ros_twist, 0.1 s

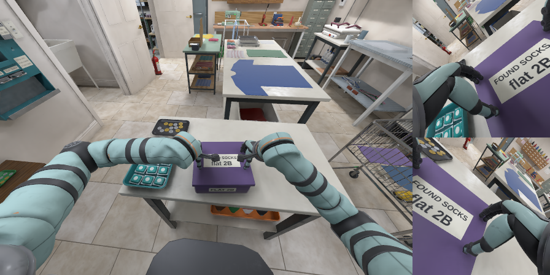R 441 -103 106, -1 14 -99, 100 2 -1, 64, tips 12 1 104, 18 77 105, 3 77 105. L 426 68 106, 1 -14 -99, -99 -16 1, 63, tips 12 -1 104, 18 -77 105, 3 -78 105. Base. Head 6 41. Camera 124 8 544, 68 7 -73, 10 -100 -1

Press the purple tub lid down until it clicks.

right_twist: {linear: {x: -0.012, y: -0.003, z: -0.026}, angular: {x: 0.00, y: 0.00, z: 0.00}}
right_gripper: {position: 0.064}
right_thumb: {thumb_x: 0.000, thumb_y: 0.000, thumb_z: 0.000}
right_index: {index_x: 0.000, index_y: 0.000, index_z: 0.000}
right_middle: {middle_x: 0.000, middle_y: 0.000, middle_z: 0.000}
left_twist: {linear: {x: -0.005, y: -0.001, z: -0.026}, angular: {x: 0.00, y: 0.00, z: 0.00}}
left_gripper: {position: 0.063}
left_thumb: {thumb_x: 0.000, thumb_y: 0.000, thumb_z: 0.000}
left_index: {index_x: 0.000, index_y: 0.000, index_z: 0.000}
left_middle: {middle_x: 0.000, middle_y: 0.000, middle_z: 0.000}
cmd_vel: {linear: {x: 0.000, y: 0.000}, angular: {z: 0.00}}
head: {pan: 0.00, tilt: 0.00}
